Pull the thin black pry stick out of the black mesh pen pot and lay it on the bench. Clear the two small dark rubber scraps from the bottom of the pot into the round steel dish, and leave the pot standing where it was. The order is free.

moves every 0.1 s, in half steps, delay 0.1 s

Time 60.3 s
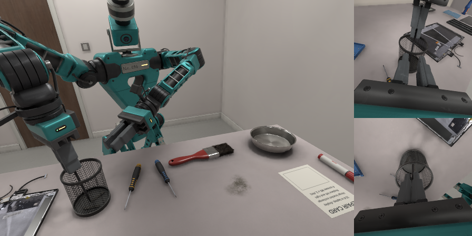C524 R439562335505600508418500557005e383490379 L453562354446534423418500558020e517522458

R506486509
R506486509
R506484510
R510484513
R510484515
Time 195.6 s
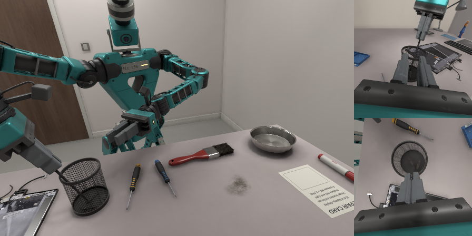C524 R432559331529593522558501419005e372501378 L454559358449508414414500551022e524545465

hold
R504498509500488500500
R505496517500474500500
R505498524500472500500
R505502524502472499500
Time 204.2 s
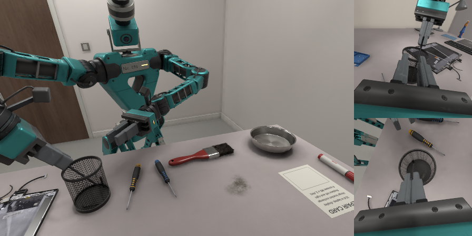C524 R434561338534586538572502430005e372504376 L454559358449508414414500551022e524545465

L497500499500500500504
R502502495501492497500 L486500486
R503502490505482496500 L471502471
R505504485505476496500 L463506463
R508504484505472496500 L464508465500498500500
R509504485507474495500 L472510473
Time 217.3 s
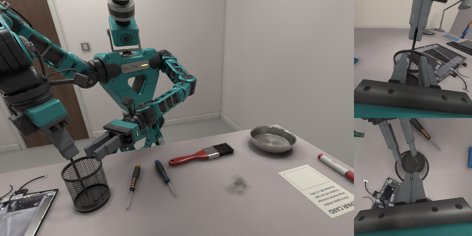C524 R439555338508599511581500442005e387481384 L443562347451508413413500550026e508549457

R505506507476490514500e497490510
R506508509479494513500e497492508
R503506507486496508500e497496503
hold
hold
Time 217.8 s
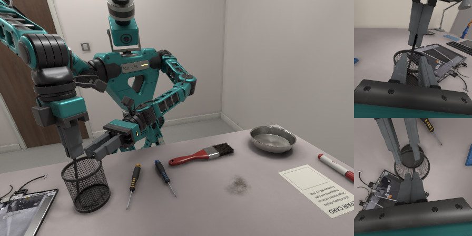C524 R439557339498600495585499447005e386479386 L443562347451508413413500550026e508549457

R499500496
R495500493e493512492
R495502493e490516491
R497502493e493514492
R497500493e496508495
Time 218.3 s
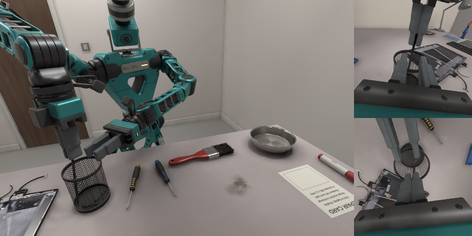C524 R439557338498600496585499447005e384482384 L443562347451508413413500550026e508549457

R496500491e499502496
hold
hold
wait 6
R498500494
R496500491
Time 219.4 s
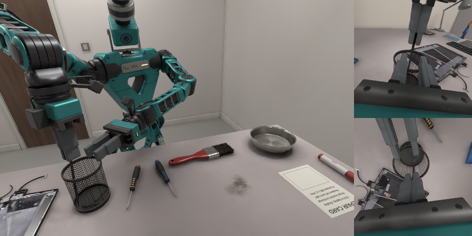C524 R438557337498600496585499447005e384482384 L443562347451508413413500549026e508550457

R494502491
R494502491
R496500491
R496500491
R496498495504500499500
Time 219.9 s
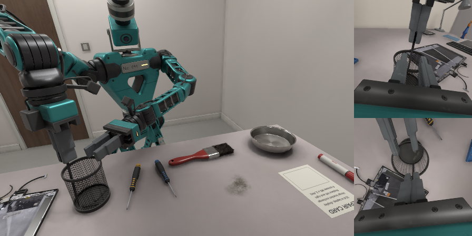C524 R437557335498600496585499447005e384483383 L443562347451508413413500549026e508550457

R497496499510500494500
R498496501520502490500
R497498499525504488500
R500502500526504485500
R503504501524504486500
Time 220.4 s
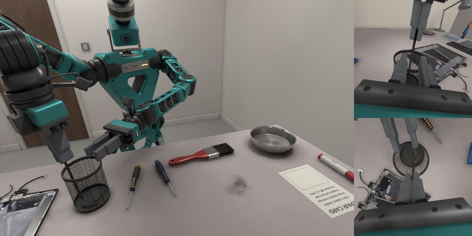C524 R436556335507599512584501445005e382489380 L443562347451508413413500549026e508550457

R501504502519506488500
R499504503515504490500
R498504501509502494500
hold
R500500500
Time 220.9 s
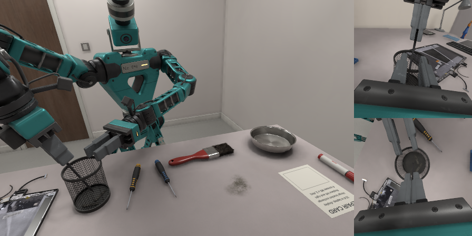C524 R436557335516595525582501443005e381493378 L443562347451508413413500550026e508549457

R500500500500500500500
R502500499
R513502501500502500500 L500500500
R525506503500504500500 L500496500
R527508504500506500500 L500488500
R523508504499508498500 L503484501500500500495
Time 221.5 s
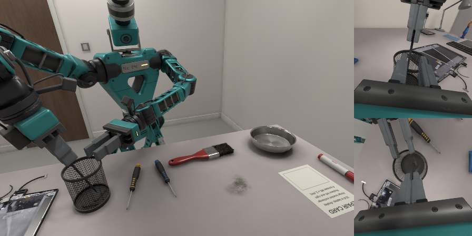C524 R441558336516596525580501440005e384492377 L443561347451508413413500549026e509548457

R516506502499506498500 L507488512
R505506502 L513494523
R497504503 L518496527
R491502506 L515498526
R490500506 L509500516
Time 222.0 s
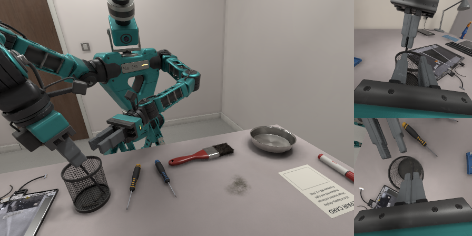C524 R442559337518595524579501438005e383492377 L446559352451508413413500549021e516545460

R491500506 L502500506
R493500503
R497500499
R502500488
R505500476
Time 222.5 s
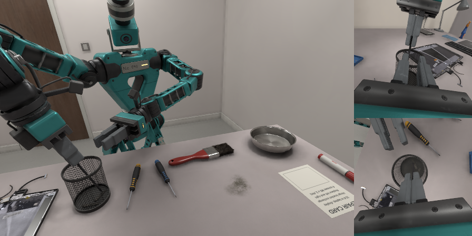C524 R440559337518595524579501438005e383492377 L447559353451508413413500549021e517545460

R503500475498500501500
R498500479497500503500
R494498490 L500500500
R492500501498500501500
R488502507
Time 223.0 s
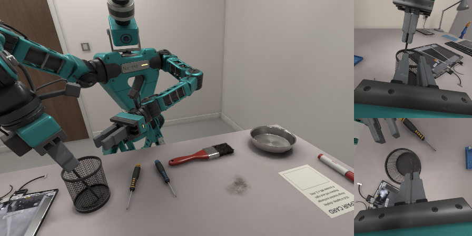C524 R440559332516596523579501438005e385493377 L447560353451508413413500549021e517545460

R488500507
R490500506
R490500506
R493500503
R494500496
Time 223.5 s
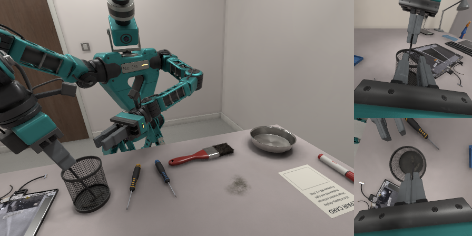C524 R437559334517596522579501438005e382493378 L447559353451508413413500549021e517545460

R494500491498500501500
R492498490497500503500
R489498494
R491500499
R494500502
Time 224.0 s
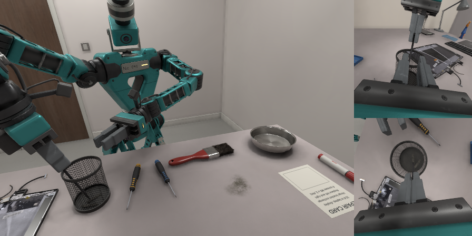C524 R435559332515597521579501438005e381493378 L447560353451508413413500549021e517545460

hold
hold
hold
R500496500
R503492503
R517494506
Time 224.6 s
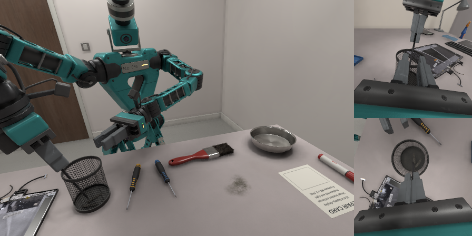C524 R435558333515597521579501438005e381492378 L447559353451508413413500549021e517545460

R530498510
R531502513
R527502513499500498500
R516504507
R505508502
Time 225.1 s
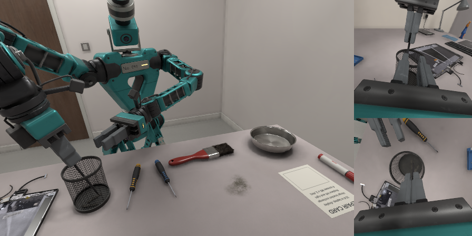C524 R441558336516597521579500438005e384491378 L447559353451508413413500549021e517545460

R497506503
R491502506
R490500506
R491500506
R495500504
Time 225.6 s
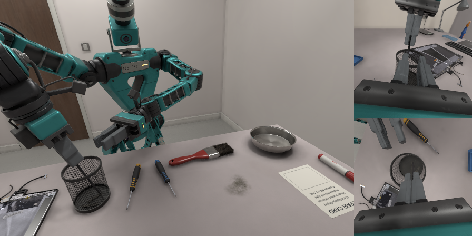C524 R440559337516597521579500438005e382491378 L447559353451508413413500549021e517545460

hold
R499496498
R498490494
R491492489497500503500
R482494481493500505500
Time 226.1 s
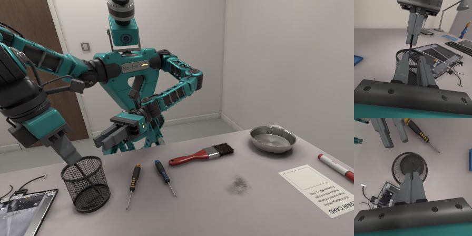C524 R439558336515597521579501438005e382491379 L447559353451508413413500549021e517545460

R480496482491498506500
R483498485490496506500
R490502491491496506500
R497504497497496503500
hold
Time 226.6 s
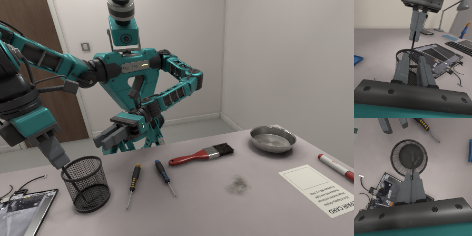C524 R435557333510599514580500440005e382490379 L447559353451508413413500549021e517545460

hold
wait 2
R503498501502502499500
R508496503505504496500
R516498507507504495500
R522502511507504495500
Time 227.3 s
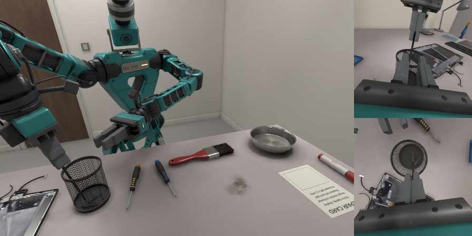C524 R437557333512598517579501439005e382490379 L447559353451508413413500549021e517545460

R524504512505502496500
R523504510505500496500
R516506507
R506508504
R501508504
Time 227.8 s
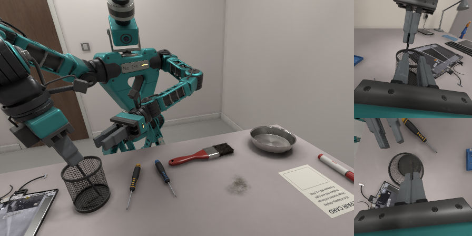C524 R442558336515597520579501439005e384491378 L447560353451508413413500549021e517545460

R498506501
R498504501
R500502500
hold
hold
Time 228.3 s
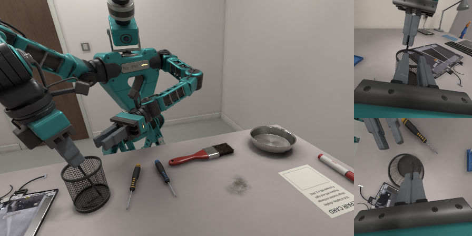C524 R442559336515597520579500439005e384491378 L447559353451508413413500549021e517545460

R500500500
R498498501
R495498504
R494500507
R494500507
R493500505
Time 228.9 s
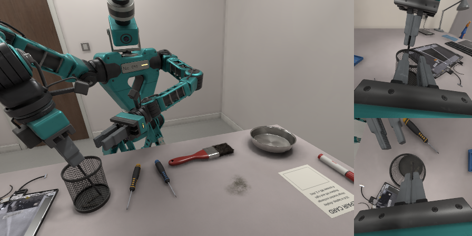C524 R441559337515597520579500439005e382491378 L447559353451508413413500549021e517545460

R495500504
R498498501
R499494498
R498490494
R490490487496500501500
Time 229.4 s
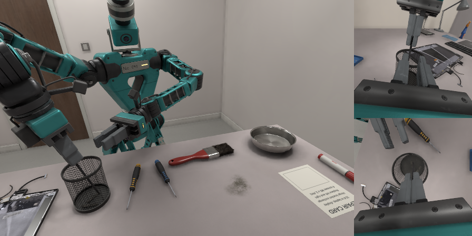C524 R440558337515597520579501439005e382491379 L447559353451508413413500549021e517545460

R482494481495500504500
R480498482493498505500
R482500483491496506500
R489502489493496505500
R496504495497496503500
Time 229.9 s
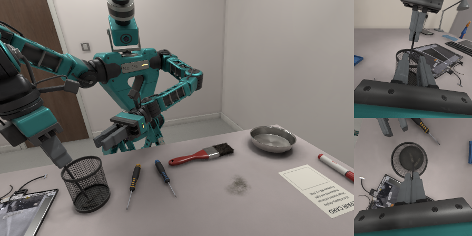C524 R435557333511598514580500440005e381490379 L447559353451508413413500549021e517545460

R500504500
hold
hold
hold
R502502499500498500500
R503506501502496499500
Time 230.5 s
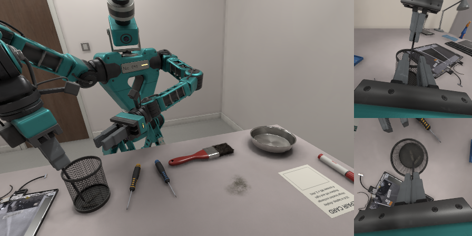C524 R435558333509599514581500441005e382490379 L447559353451508413413500549021e517545460

R500506500507496495500
R499504496511498491500
R499504496515500490500
R497504499515500490500
R501504502510500494500
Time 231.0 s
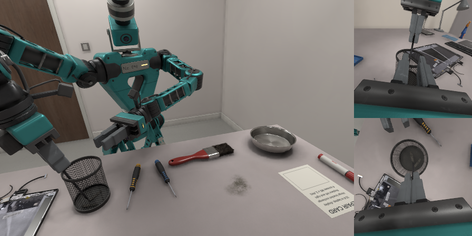C524 R435559332515596523582501443005e382494377 L447560353451508413413500549021e517545460

R505502507507500497500
R503498507504502499500
R500494506502504499500
R500490504501506497500
R500488504503506497500
